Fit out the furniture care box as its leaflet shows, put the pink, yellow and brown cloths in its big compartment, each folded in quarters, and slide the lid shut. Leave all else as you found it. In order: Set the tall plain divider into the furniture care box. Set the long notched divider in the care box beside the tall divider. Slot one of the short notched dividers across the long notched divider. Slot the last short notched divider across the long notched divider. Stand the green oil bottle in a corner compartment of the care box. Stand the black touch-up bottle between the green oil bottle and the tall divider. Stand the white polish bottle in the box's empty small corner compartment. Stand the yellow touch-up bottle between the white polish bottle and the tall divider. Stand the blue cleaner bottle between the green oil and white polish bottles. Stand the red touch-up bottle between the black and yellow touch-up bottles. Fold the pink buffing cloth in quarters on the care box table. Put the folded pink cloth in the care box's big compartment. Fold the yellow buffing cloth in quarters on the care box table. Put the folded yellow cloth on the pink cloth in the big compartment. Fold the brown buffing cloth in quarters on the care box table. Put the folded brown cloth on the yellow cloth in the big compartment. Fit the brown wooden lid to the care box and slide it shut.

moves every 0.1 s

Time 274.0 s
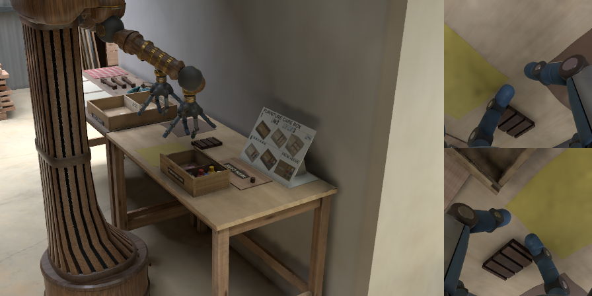C523 R462762924500600500447500585034t500473679i646500658m500527679r356500660e468661825 L418758994499600501447499585028t500526678i641500662m500478677r355500659e348664999

R498503512500501500500 L517507483i505500496
R499503510 L517508484
R500504509 L516509484i503500497
R500506508 L515509485
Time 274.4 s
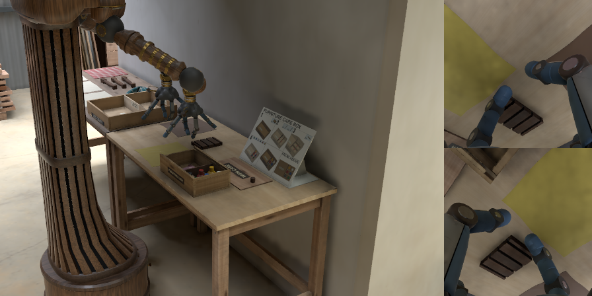C523 R462764929500600500448500586034t500473679i646500658m500527679r356500660e469663829 L426762987499600501448499585033t500527679i645500659m500474679r354500658e357668999

R499509508 L514510485
R499512507 L513512485499501499500
R500514507 L512515486e515507486
R500515506501501500500 L511519487
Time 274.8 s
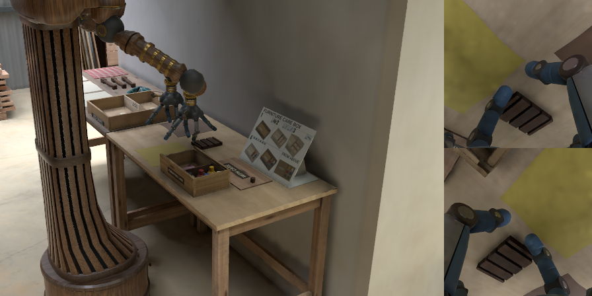C523 R462770932500600500448500586034t500473679i646500658m500527679r356500660e469666833 L433768981499600500449500586033t500527679i646500658m500474679r354500658e363671999

R499516505 L511520488
R499515503 L509518490
R499512503 L507515492
R499508502 L504510495
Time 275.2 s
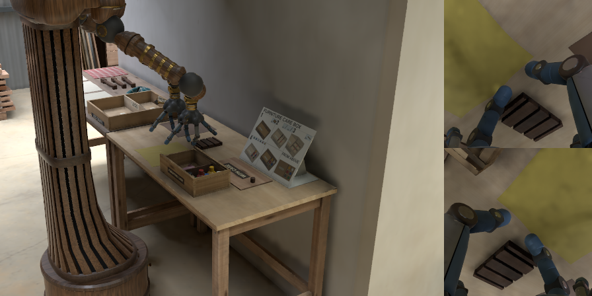C523 R463777933499600501449499586034t500473679i646500658m500527679r356500660e468670835 L438776976499600500449500586033t500527679i646500658m500474679r354500658e368676999

R498504502 L502506498
R499501501 L500502499
R499500500
hold
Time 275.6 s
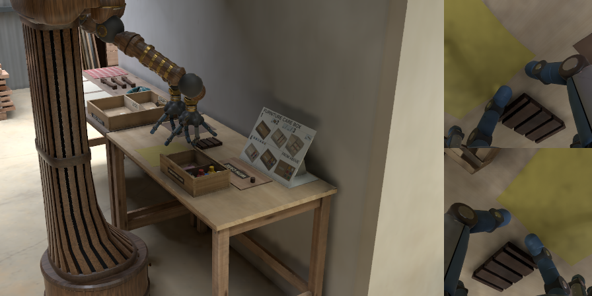C523 R463778934500600501449499586034t500473679i646500658m500527679r356500660e468671836 L439778975500600500449500586033t500527679i646500658m500474679r354500658e369677999

hold
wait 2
L498500501
R499498501 L497500502
hold
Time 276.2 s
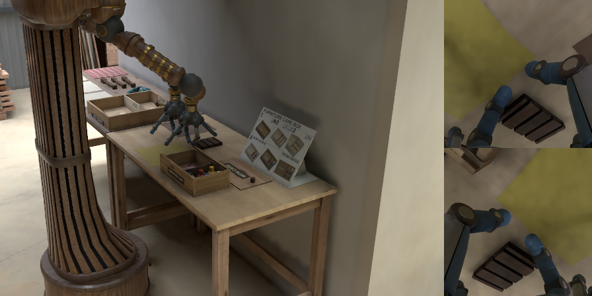C523 R463778934500600501449499586034t500473679i646500658m500527679r356500660e468671836 L438778976500600500449500586033t500527679i646500658m500474679r354500658e368677999

hold
hold
R499509499 L501508499
R500519498499499499500 L503518497500499500500
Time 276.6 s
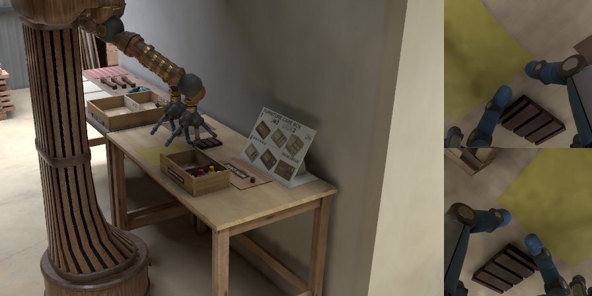C523 R463781934500600500449499586034t500473679i646500657m500527679r356500660e467672836 L439781975500600500449500586033t500527679i646500658m500474679r354500658e368677999

R501523498 L503522496500498500500
R501521499 L503521497501498500500e505508488
R499516499 L501517499e504505491
R499511500 L499512500e502504495
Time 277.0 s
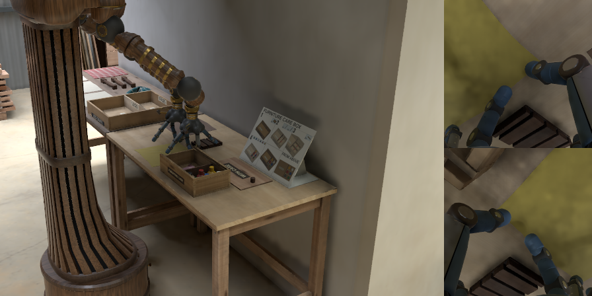C523 R464789933500600500448500586034t500473679i646500657m500527679r356500660e466676838 L441789974499600501447499585033t500527679i646500658m500474679r354500658e370681999

R498510500 L498509500
R498509500 L498508501
L499504501
R499501500 L499501500
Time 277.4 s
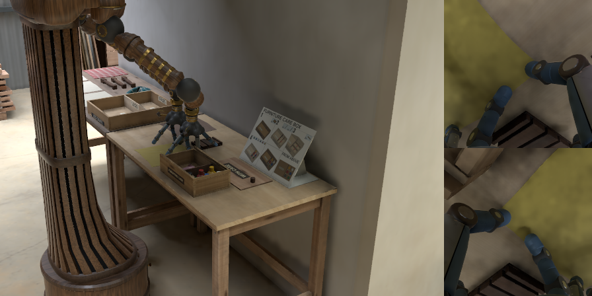C523 R464792933500600500448500586034t500473679i646500657m500527679r356500660e465678839 L440792974499600501447499585033t500527679i646500658m500474679r354500658e370683999

hold
hold
hold
R499501501 L499501500
R499502501 L499503500
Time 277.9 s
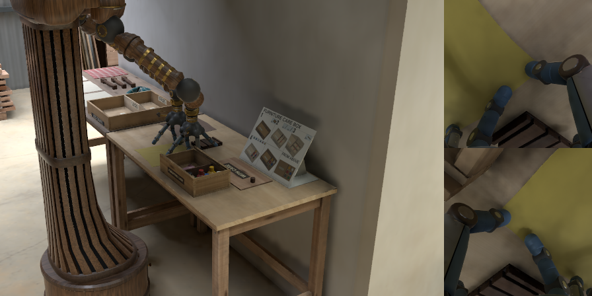C523 R464793933500600500448500586034t500473679i646500657m500527679r356500660e465678839 L440793974500600501447499585033t500527679i646500658m500474679r354500658e370683999

hold
L499499501
hold
L498500500
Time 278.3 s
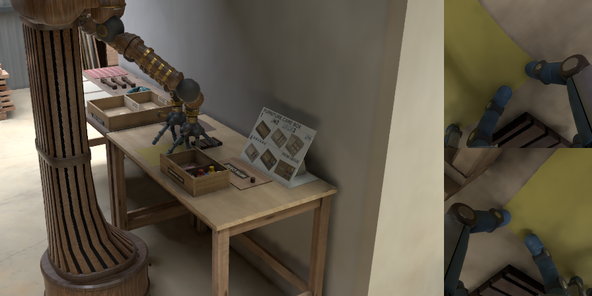C523 R464793933500600500448500586034t500473679i646500657m500527679r356500660e464678839 L441793974500600501447499585033t500527679i646500658m500474679r354500658e370683999

R498500500
hold
R499499500
L499500501
R499499500
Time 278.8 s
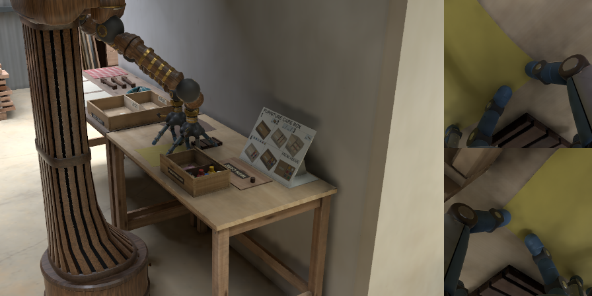C523 R464793933500600500448500586034t500473679i646500657m500527679r356500660e464678839 L440794974500600501447499585033t500527679i646500658m500474679r354500658e370683999

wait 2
L499500500
R499501500 L499501500
L498501500
Lm500499500
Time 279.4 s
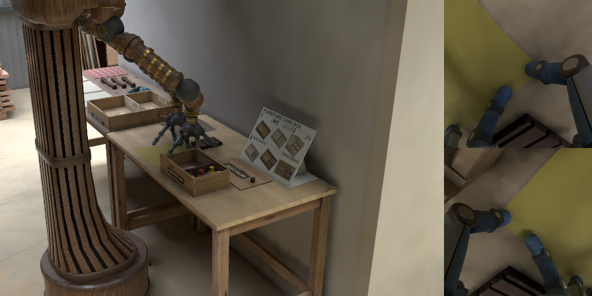C523 R464794933500600500448500586033t500474679i646500657m500527679r356500660e464678839 L440794974500600501447499585033t500527679i646500658m500474679r354500658e370684999

hold
L499501501m501498500
R498500501m499500500
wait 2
R499501500 Lm500499501
Lt500501501
L499501500m500498502
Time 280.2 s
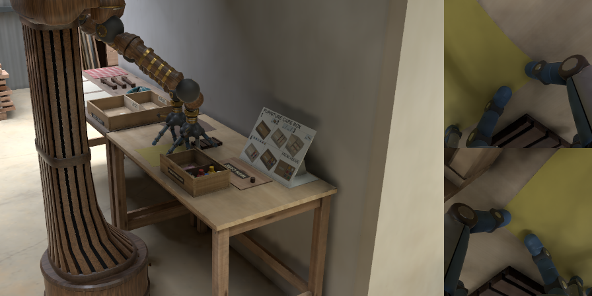C523 R464794933500600500448500586033t500474679i646500657m500526679r356500660e464678839 L440794974500600501447499585033t500526679i646500658m500474678r354500658e370684999

Rt500499500
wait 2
Rt500504500m500496500r498500498 Lt500495500m500504501
R498500501 L499501499m500504500
R497500502t500504500m500495500 L499501498t500495500m500505500
R497501502t500504500m500495500 L500501499t500495500m500505500
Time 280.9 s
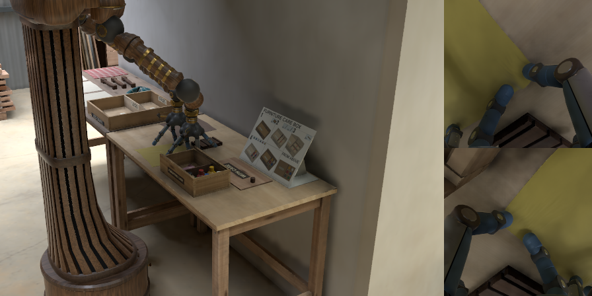C523 R463794934500600500448500586026t500477679i646500657m500523679r357500661e464679839 L441794974500600500447499585024t500521679i646500658m500478679r354500658e370684999

R498500502t500504500m500495500 L500500499t500495500m500505500
R498500502t500504500m500495500 L499501499t500495500m500505500
R497501502t500504500m500495500 L499501498t500495500m500506500
Rt500504500m500494500 L500501498t500495500m500505500
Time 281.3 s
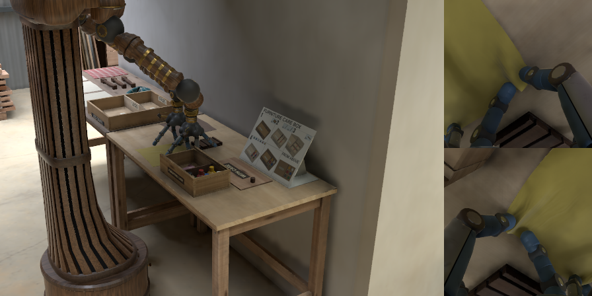C523 R463794935500600500448500586016t500482679i646500657m500518679r357500661e464679840 L441794973500600500447500585013t500515679i646500658m500483679r354500658e370684999

R498501501t500504500m500495500 Lt500495500m500506500
R498501502t500504500m500499499 L499501499500500500500t500494500m500506500
R498501502t500505500 L499501499t500494499m500501499
R497501502t500505500m500501500 L500501499t500494499
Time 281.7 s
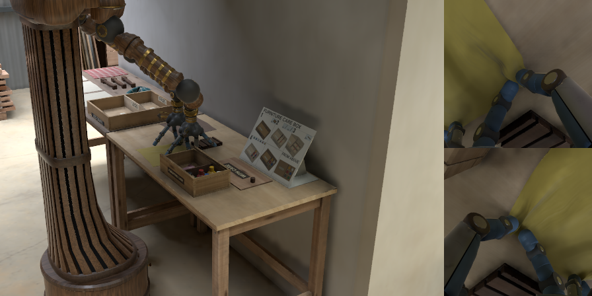C523 R462794935500600500448500586007t500488679i646500657m500515678r357500661e464679841 L442794972500600500447500585001t500509679i646500658m500488680r354500658e371684999

Rt500504500 L500501499t500493500
R497500502t500504500 L500501498
R497500502t500504500 L499501498t500497498i499500501m500507497r501500501
Rt500505501 Lt500495495i492500506m500514494r507500506
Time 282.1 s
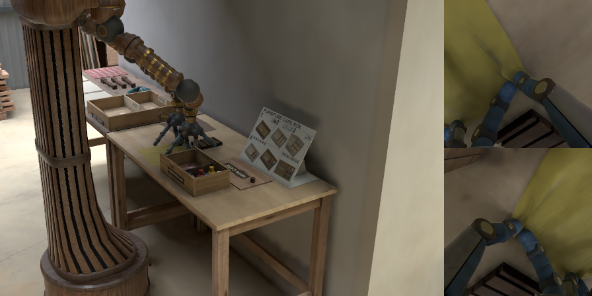C523 R462794936501600500448500585002t500493679i646500657m500515679r357500661e464680841 L442794971500600500447499585001t500504680i646500658m500484680r354500658e372684999

R498501500t500505501
Rt500503498i499500501m500494497 Li492500506r508500506
Rt500505495i493500506m500488494r501500501 Li492500506r508500506
Rt500505495m500487494r506500505 Li492500505r508500506
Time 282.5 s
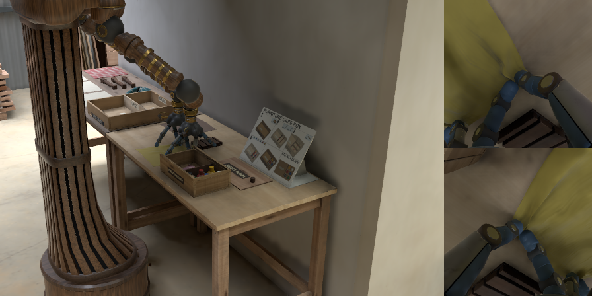C523 R462794936501600500448500586001t500496679i644500659m500516679r358500661e464680841 L442794971500600500447500585000t500507680i636500665m500487679r364500665e372684999

Ri492500506r509500507 Li492500505r508500505
Ri492500506r509500507 Li492500505r508500505
R498501500i492500506r507500505 Li493500504r508500505
Ri492500505r505500503 L499500501i492500504r508500505
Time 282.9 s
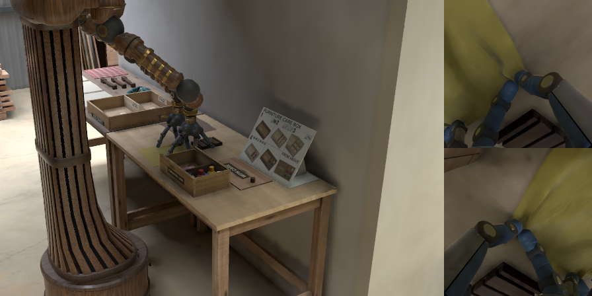C523 R462794936501600500448500585000t500495679i634500667m500514679r368500669e464680841 L442794971500600500447500585000t500507680i626500672m500487679r374500672e372684999

R498498500i492500505 L498497501i493500504r507500504
R498493500i492500505r504500502 L498493501i495500503r504500502
R498487500i492500505r506500504 L498487500i495500503
R497482500i492500504r507500504 L496482500i496500502r502500500
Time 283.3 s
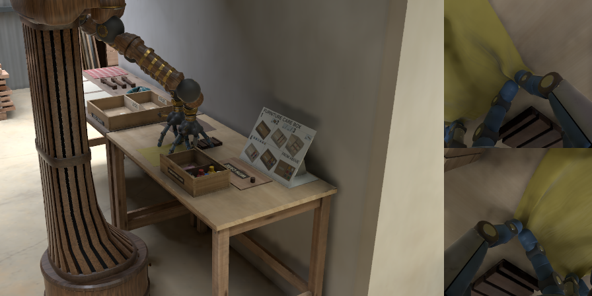C523 R462791936500600500448500586000t500494679i624500673m500514679r373500672e465678841 L442791971500600500447500585000t500507680i618500676m500487679r380500676e371683999

R497480500 L495480501r502500501
R498480500i496500502r502500501 L496480501r503500501
R498487500i496500501r502500501 L497487501r503500501
Ri497500501
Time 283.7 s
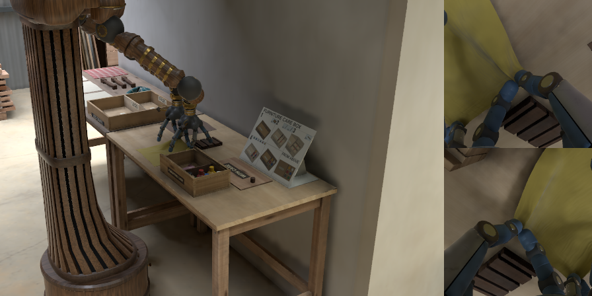C523 R461784936501600500448500586000t500494679i617500676m500514679r378500675e466675839 L441783972500600500447500585000t500507680i616500677m500487679r384500677e370681999

hold
hold
Rr501500500
hold
R498497500r502500500 L498497500
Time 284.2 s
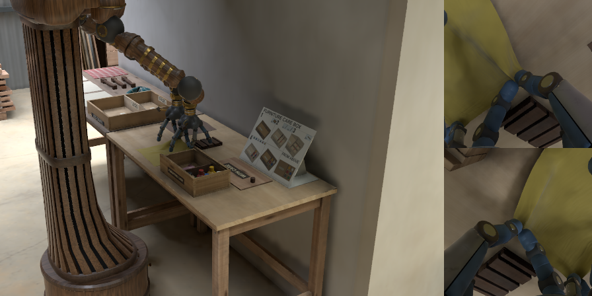C523 R461784936500600500448500586000t500494679i616500677m500514679r381500676e466675839 L441784972500600500447499585000t500507680i616500677m500487679r385500677e371681999

R497493501r503500501 L497493500
R496488501500499500500r503500501 L495488501e501493505
R494483501 L492483502
R492476503 L490477503500499500500
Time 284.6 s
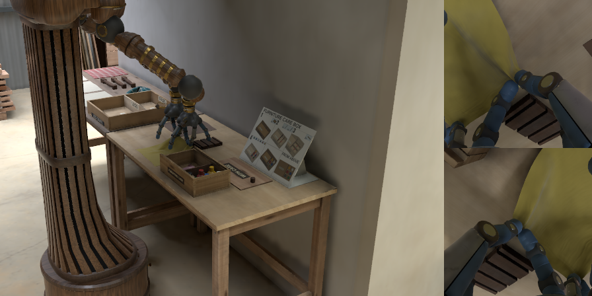C523 R460779936500600500447500585000t500494679i616500677m500514679r384500677e467673838 L439779972500600500447500585000t500507680i616500677m500487679r385500677e370678999

R490472505 L488472505
R489470507 L487471506
R489471508499499500500 L486472507
R489472509 L487473509e494486515
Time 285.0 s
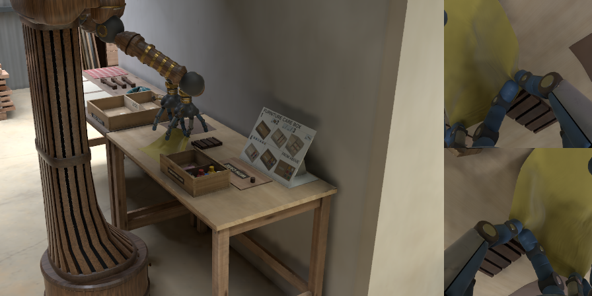C523 R456767939501600500447500585000t500494679i616500677m500514679r384500677e470670839 L434767974500600500446500584000t500507680i616500677m500487679r385500677e366674999

R489474510 L487474511e493485515
R489475513 L486476513e490487515
R487476515500499500500 L485477514e488488516
R487477517 L484477516e486488516
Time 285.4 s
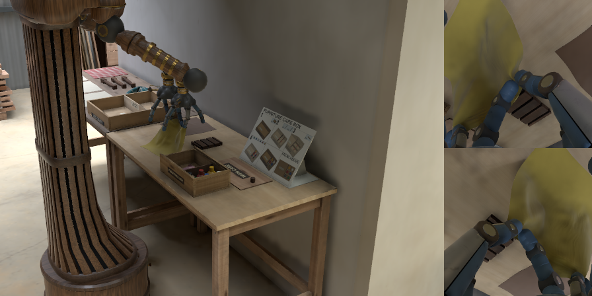C523 R451756944501600500446501584000t500494679i616500677m500514679r384500677e472667844 L429756979500600500446500584000t500507680i616500677m500487679r385500677e361668999

R485478519 L484478518500499500500e484487517
R485479520500499500500 L483479519
R484479521e508496526 L483479520
R485478521 L484479520
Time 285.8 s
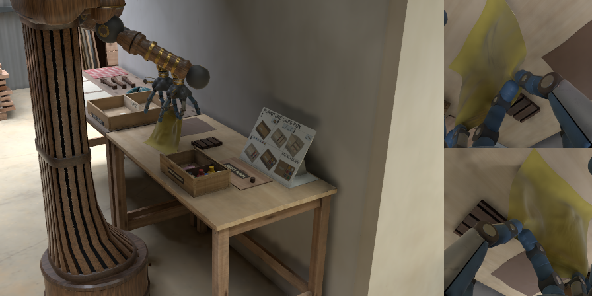C523 R445746952501600500445501584000t500494679i616500677m500514679r384500677e475666854 L422747987501600500445500584000t500507680i616500677m500487679r385500677e353663999

R486479520 L485479520500500501500
R487479520500499501500 L487478520
R489478520 L490478520
R492480518 L492480518
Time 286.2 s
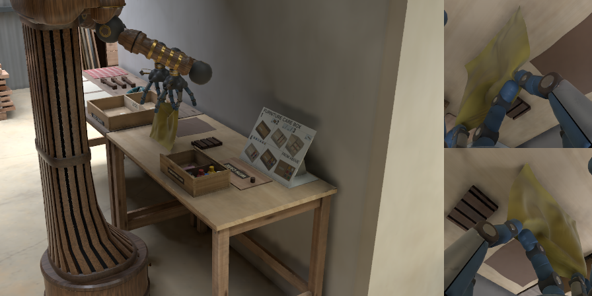C523 R440737961500600499445500583000t500494679i616500677m500514679r384500677e477664865 L416737996500600500445500584000t500507680i616500677m500487679r385500677e344656999

R495484515 L494484516500499500500
R497488511 L497488511
R498492507 L498492507
R498496503 L499495503
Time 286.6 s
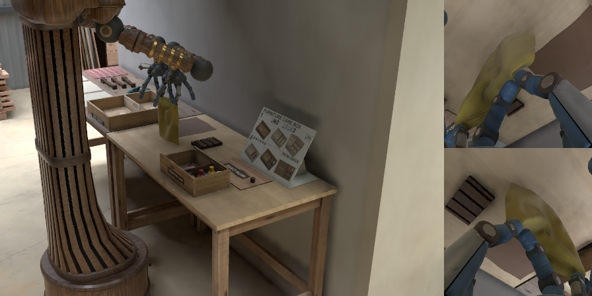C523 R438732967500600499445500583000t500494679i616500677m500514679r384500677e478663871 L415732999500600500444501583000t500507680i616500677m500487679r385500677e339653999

L499498500
hold
hold
hold
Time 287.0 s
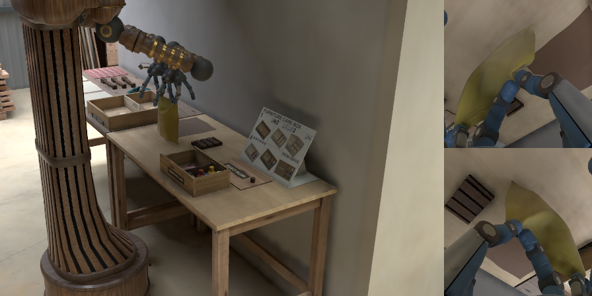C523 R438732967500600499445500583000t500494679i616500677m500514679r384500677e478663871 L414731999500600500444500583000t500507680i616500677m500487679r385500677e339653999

hold
hold
R500500498 L500499498
hold
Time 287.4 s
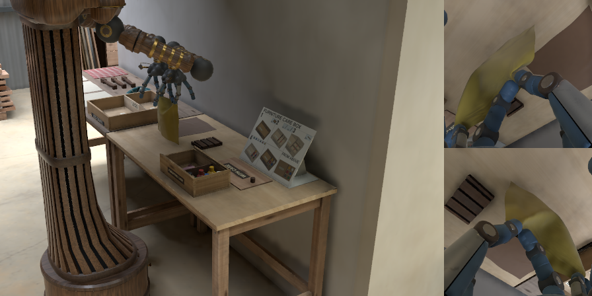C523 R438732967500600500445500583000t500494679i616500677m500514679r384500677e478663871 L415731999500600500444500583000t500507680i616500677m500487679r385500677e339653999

hold
L499500499
hold
hold
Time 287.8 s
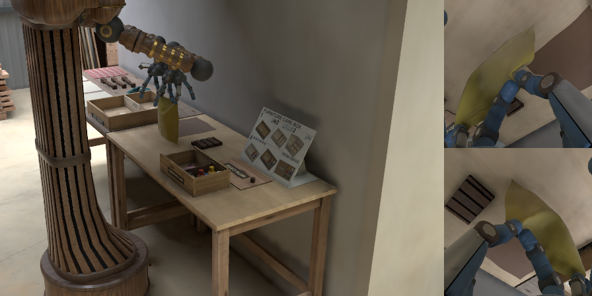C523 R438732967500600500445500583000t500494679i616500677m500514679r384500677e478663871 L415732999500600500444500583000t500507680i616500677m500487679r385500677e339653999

hold
R499499499
hold
hold
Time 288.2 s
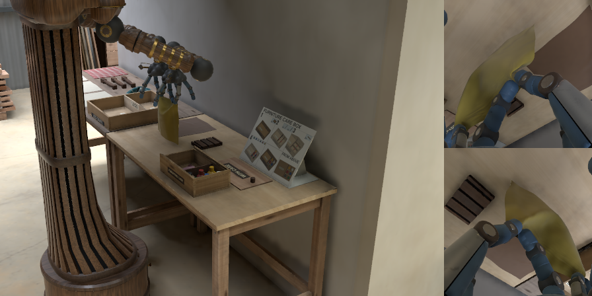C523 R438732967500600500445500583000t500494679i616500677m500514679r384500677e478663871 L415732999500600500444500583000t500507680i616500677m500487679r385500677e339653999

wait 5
R498502498 L498501499
R496505497 L496504498
R494508495 L493509497
R492511493 L490512496
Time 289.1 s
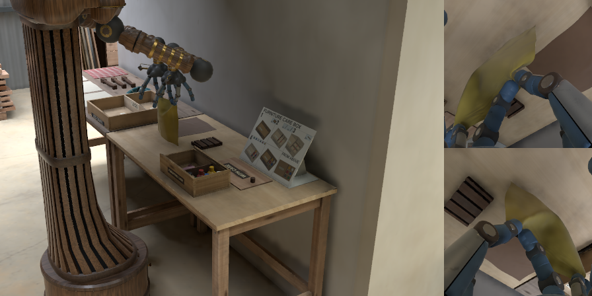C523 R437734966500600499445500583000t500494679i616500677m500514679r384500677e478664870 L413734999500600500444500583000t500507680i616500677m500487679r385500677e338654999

R488513491 L487514493e496506499
R484515489 L484515490
R482514488e496507496 L482514488
R480513487 L480513487
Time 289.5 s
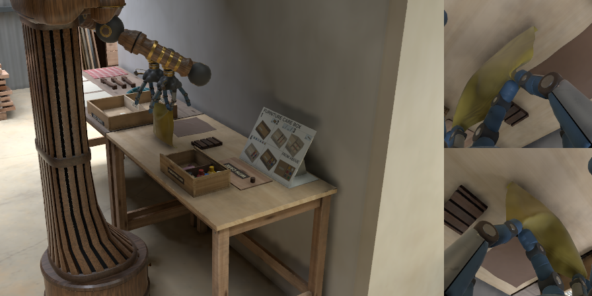C523 R431740962500600500445500583000t500494679i616500677m500514679r384500677e476668868 L407740998500600500444500583000t500507680i616500677m500487679r385500677e336657999

R480513487 L480513487
R481513487 L481513487
R482513488 L481514488
R482515488500499500500 L481514488
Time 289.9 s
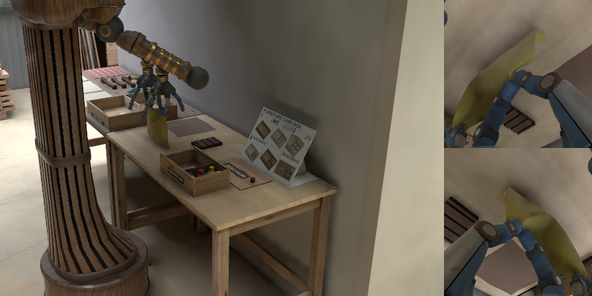C523 R423746956500600500445500583000t500494679i616500677m500514679r384500677e473672865 L399746992500600500444500583000t500507680i616500677m500487679r385500677e333662999

R481515488 L482515488
R482515488 L482515488
R482515488 L482515488
R482516488 L482516488
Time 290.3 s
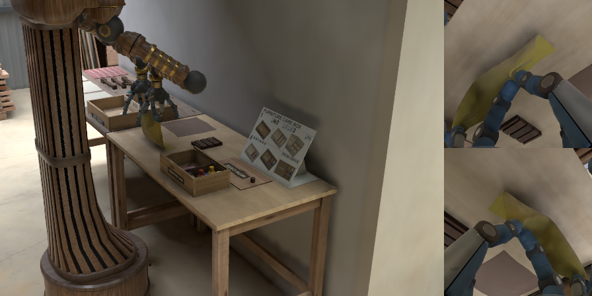C523 R415753951500600500444500583000t500494679i616500677m500514679r384500677e471677864 L391753987500600500444500583000t500507680i616500677m500487679r385500677e330667999

R483516488 L482516489
R483516489 L483516489
R483517489 L484517489
R484517489 L484517489
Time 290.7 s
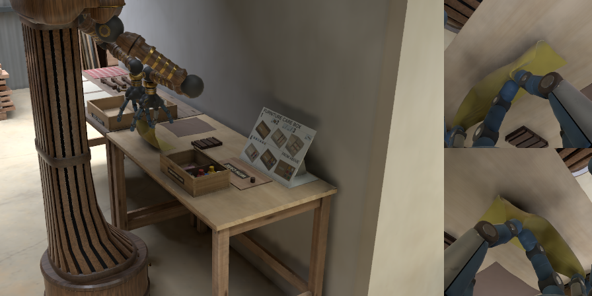C523 R408761946500600500444500583000t500494679i616500677m500514679r384500677e468681862 L384761983500600500444500583000t500507680i616500677m500487679r385500677e327672999

R486514491 L485514491
R488511493 L488511493
R492508495 L492508495
R495505496 L495505496
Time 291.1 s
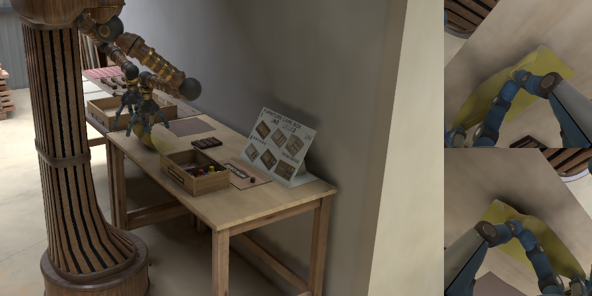C523 R403766943500600500444500583000t500494679i616500677m500514679r384500677e465684861 L379766980500600500444500583000t500507680i616500677m500487679r385500677e326675999

L498502498
R499501499
hold
hold
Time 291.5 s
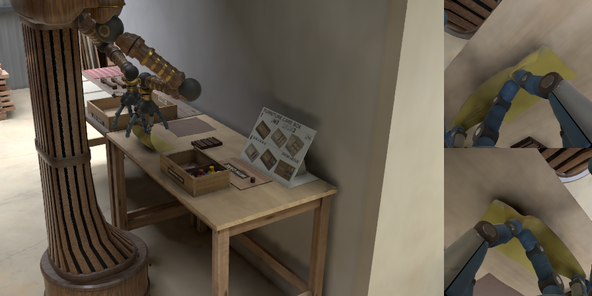C523 R403767943500600500444500583000t500494679i616500677m500514679r384500677e465684861 L379767979500600500444500583000t500507680i616500677m500487679r385500677e325676999

R499499499
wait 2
R501501500 L500502500
R502504502 L502504502
R505507504 L504507505
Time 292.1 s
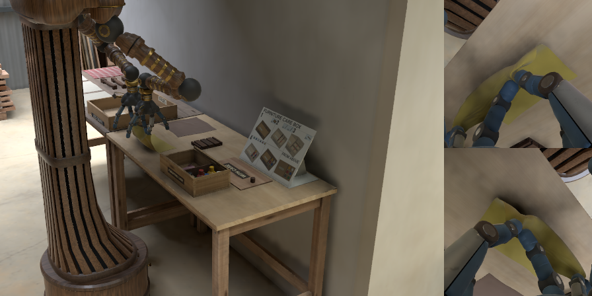C523 R404768944500600500444500583000t500494679i616500677m500514679r384500677e465684861 L380768980500600500444500583000t500507680i616500677m500487679r385500677e325676999

R507510506501501499500 L506510507
R510513509 L509513509
R512515511 L512515510
R513516511 L513516511500501500500
